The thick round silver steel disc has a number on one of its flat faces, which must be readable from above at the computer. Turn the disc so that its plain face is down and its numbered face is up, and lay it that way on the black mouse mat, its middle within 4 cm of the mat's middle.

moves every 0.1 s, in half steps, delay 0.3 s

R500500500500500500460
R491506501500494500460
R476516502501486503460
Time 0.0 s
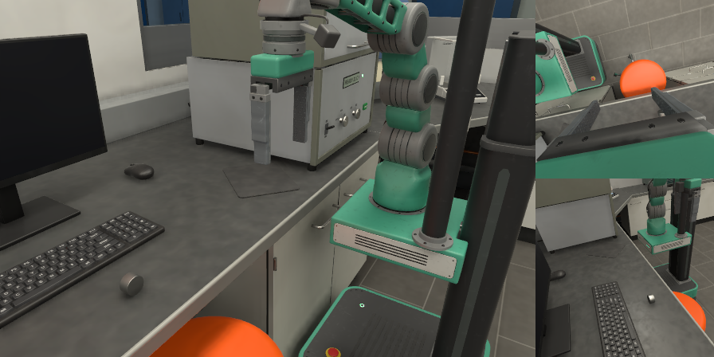C524 R506556404500600500446500416110e568513470

R457528501502476505500
R444536501502468505460
R437542503502464505460
R437544503502462505462
R439544503500462506500
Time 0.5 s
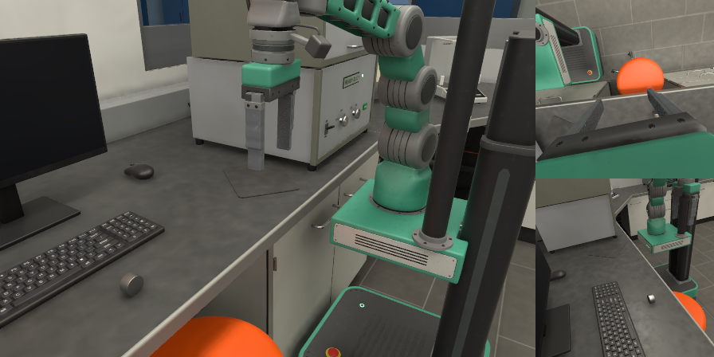C524 R498562405497600501461500408085e563515468

R437544503500462506500
R437546503500462506500
R440548502500462506500
R440548502500462506500
R440548502500462506500
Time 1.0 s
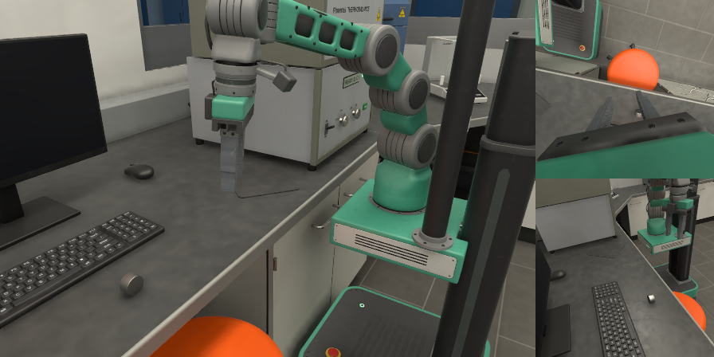C524 R481574405492600501495500400047e550525465

R440548502498462506500
R440546502497462508500
R441546500497464508500
R443548499498464506500
R442550500498462506500
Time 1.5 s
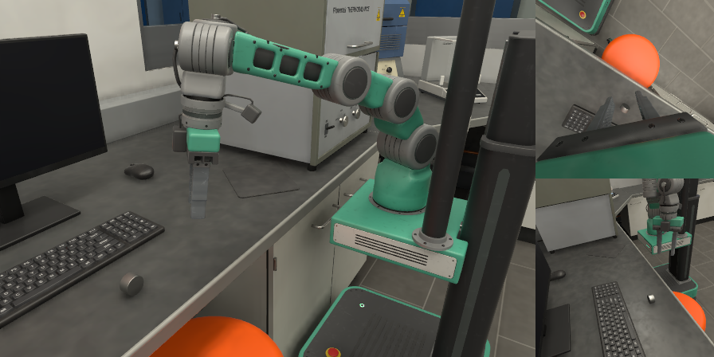C524 R465587406486599496530500405047e536541463

R443548499495462507500
R443550499495462507500
R443550499495462507500
R444550497495464507500
R444552497494464504500
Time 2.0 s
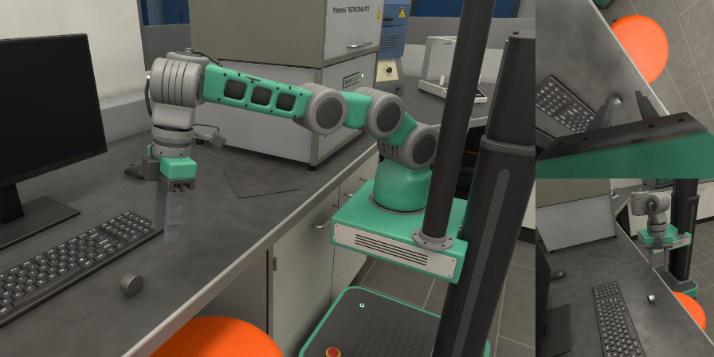C524 R450600405485598488561500421047e525556463

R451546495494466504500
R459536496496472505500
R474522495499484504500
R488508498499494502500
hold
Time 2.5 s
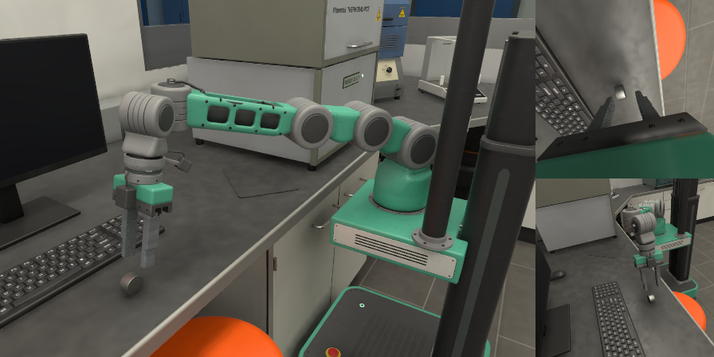C524 R437613405487597479583499444047e521561465

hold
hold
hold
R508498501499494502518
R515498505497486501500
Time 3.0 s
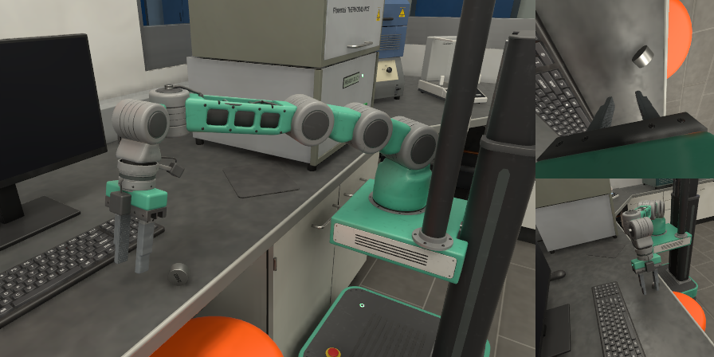C524 R436614404486597478585500447047e521560465

R526498511497478501500
R535496515496472501500
R541496517496468501500
R542496519496466501500
R544494520496466501500
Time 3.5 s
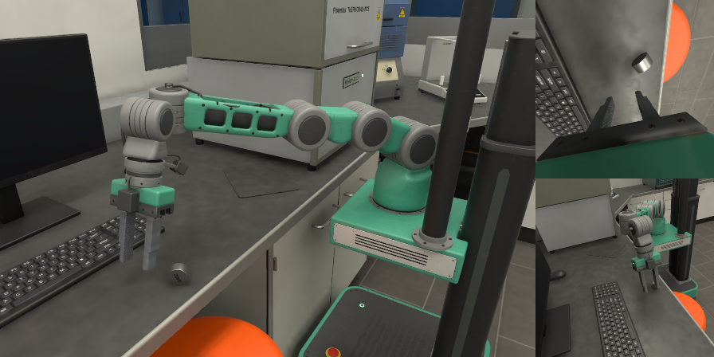C524 R441613406488596475591501459053e520564468

R544498518494466498500
R543500518494466498500
R541504515496466499500
R532508512496472499500
R525510507499480497500
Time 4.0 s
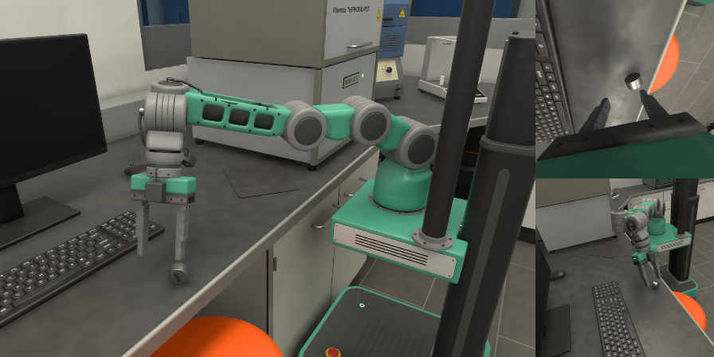C524 R451612411495595468599501489065e519565472

R511508504499490497500
R504502499
R502500501
hold
hold
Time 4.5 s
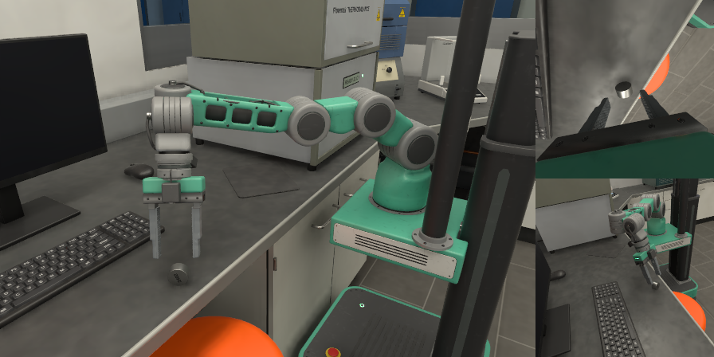C524 R456614412501594466600500504065e521563475

R501516498500500500492
R500534494
R501546492
R501548492
R500538494
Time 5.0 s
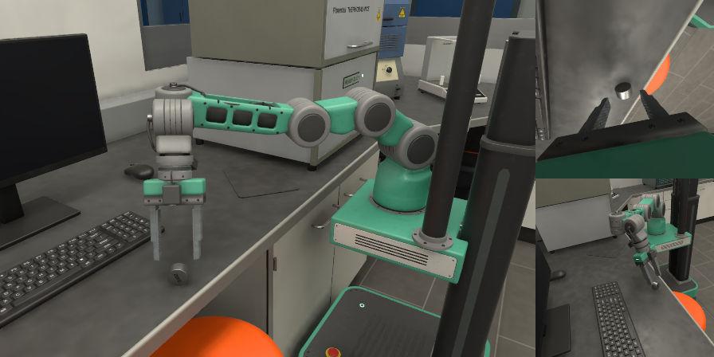C524 R456617412501594466600500504065e521566474

R501526498e547478506
R500512500e525490503
Re508500501
hold
R500496500500500500460
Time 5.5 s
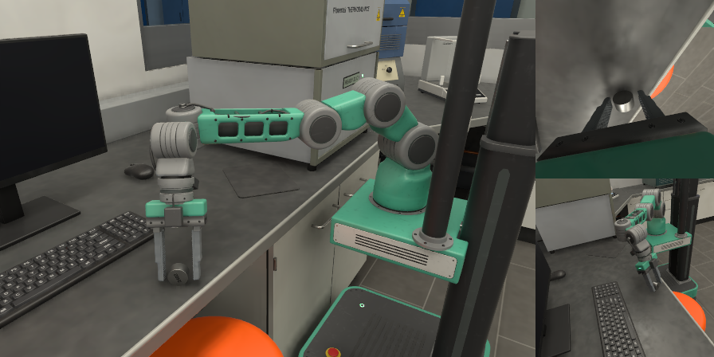C524 R457626410502594466600499504057e528565475

R500500500500500500460
R500500500500500500460
hold
R500500500500500500460
R500500500500500500460
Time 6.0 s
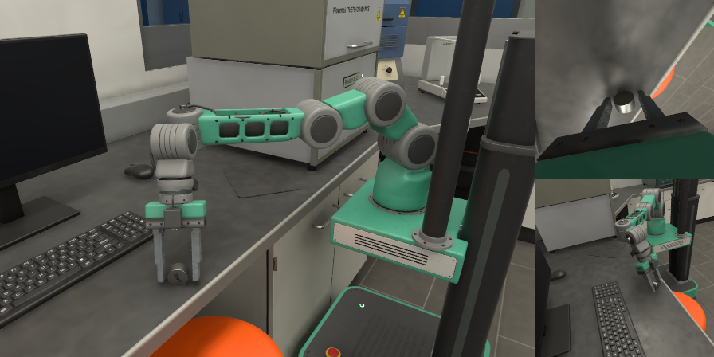C524 R456626410501594466600500504049e528565475

R500498500
R500482500500502500500
R499462502500506500500
R499448502500508500500
R502452501500510500500
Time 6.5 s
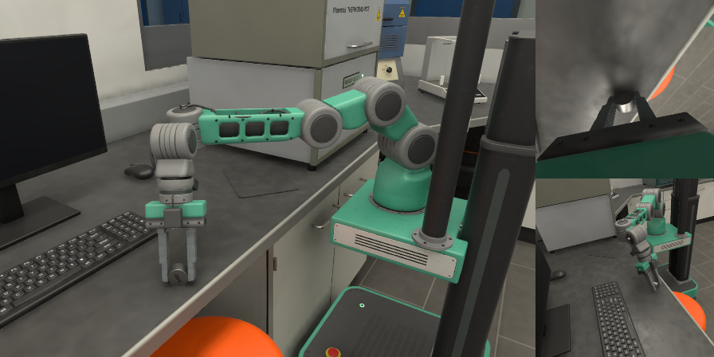C524 R456626410502594466600499504039e528565475

R500470500
R500488500e518468502
R500500500500500500500e516476502
Re513484500
hold
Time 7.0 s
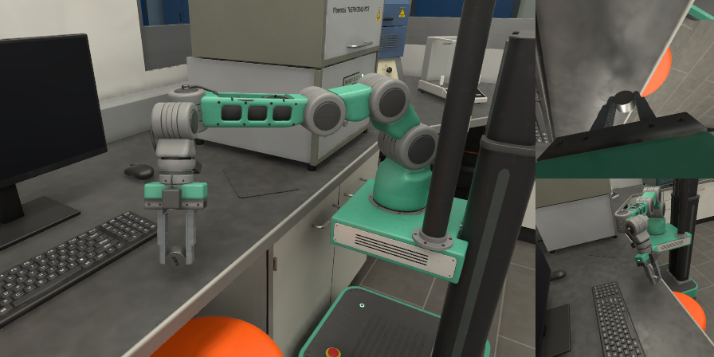C524 R456616410500594466600500497039e530557475

R501498504
R508494520500502500500e517486511
R517490542500504500500
R526486569500506500500e553460536
R531484590500508500500
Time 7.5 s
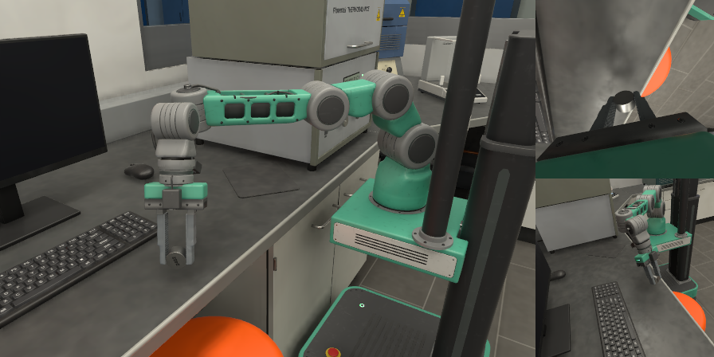C524 R457616412499594466600500497039e533553476

R537490598500510500500
R539496599503510499500
R540500600503510499500
R538504601501508498500
R537510598501508498500e555482531
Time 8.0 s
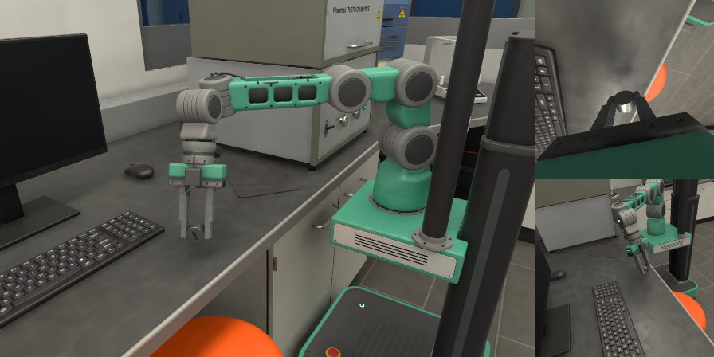C524 R465614434496594465599501489039e549546487

R535516598501510498500
R534524593503510499500
R531536586503508499500
R524538564
R515536540500504500500
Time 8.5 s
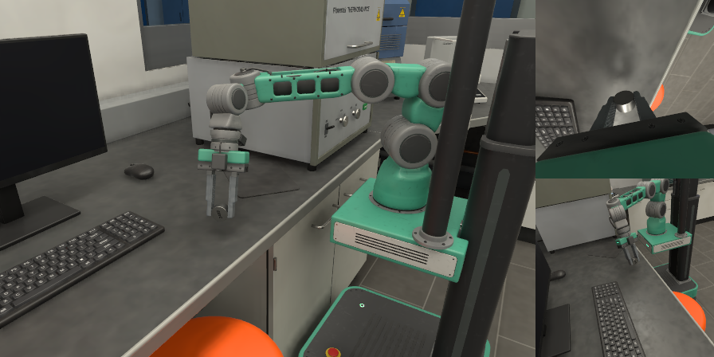C524 R474618460493594466598500480039e564544495

R506528519
R504518508
R501508503
R500502500
hold
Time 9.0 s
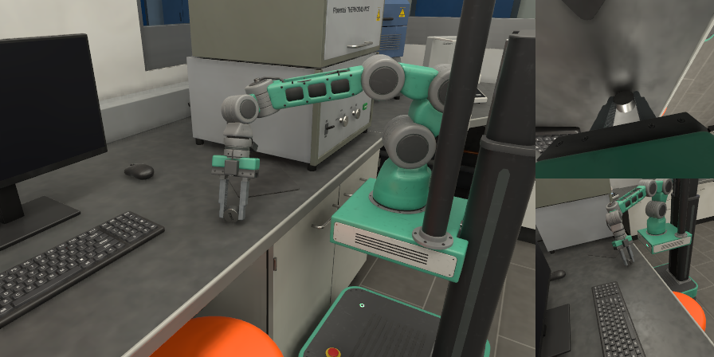C524 R478626470492594466597500477039e569542497

hold
R500504500501500498516
hold
hold
hold
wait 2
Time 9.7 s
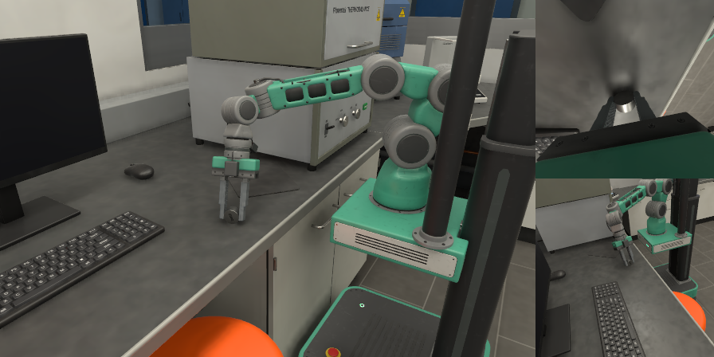C524 R478626470493594466597500477039e569542497

R500498500504500499500
R500498500511500498500
R500498500522500497500
R499500502530500494500
R499498502535500491500
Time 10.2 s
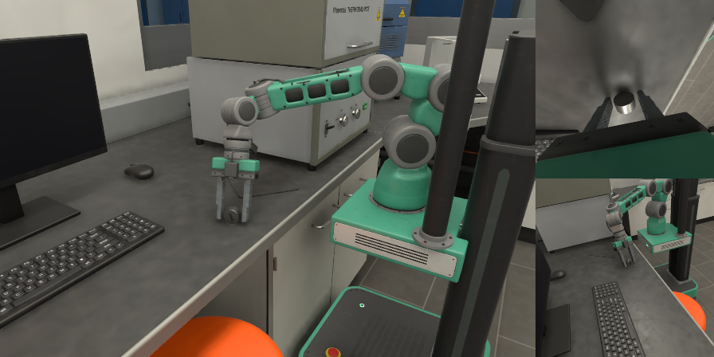C524 R478627470493595469597500477055e569542496

R499498502537500492500
R502496501537500492500
R503496499537500492500
R501498498537500492500
R501498498539500493500
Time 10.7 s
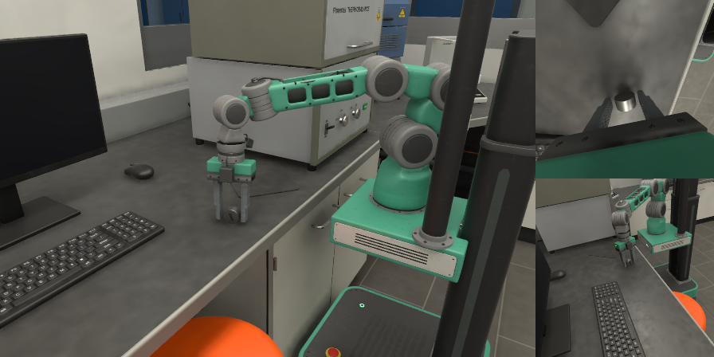C524 R478626470499600496597500477055e568543489

R500500500539500491500
R500500500539500491500
R500502500539498491500
R502500501537498492500
R502502501532500493500
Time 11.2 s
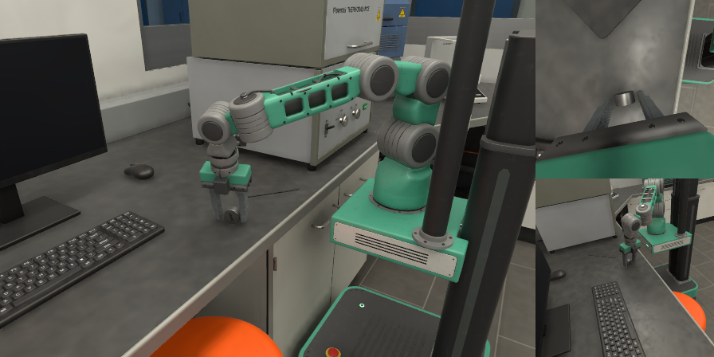C524 R478625470507596528597500477055e552538473

R502502501527500495500
R501504503519500494460
R501502503511500498460
R501502503504500499460
hold
